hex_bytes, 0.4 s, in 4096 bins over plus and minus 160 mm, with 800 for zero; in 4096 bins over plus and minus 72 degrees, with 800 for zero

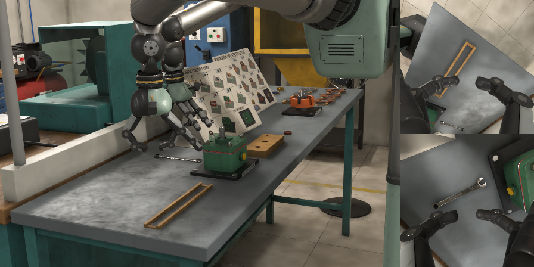R -75 398 1635, 9 100 0, 70 -6 -72, 26, tips 0 -23 129, 23 103 129, 0 21 131, -23 103 129. L -118 331 1140, -1 100 0, -100 -1 -6, 24, tips 0 22 129, 23 -102 129, 0 -20 130, -23 -101 131. Base. Camera 511, -1 25 97, 100 4 0

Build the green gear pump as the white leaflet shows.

7E779F86784A83548ECB7800800800800800800800800800800800800800800800800800800CF0800800800800800800800800800800800800800800800
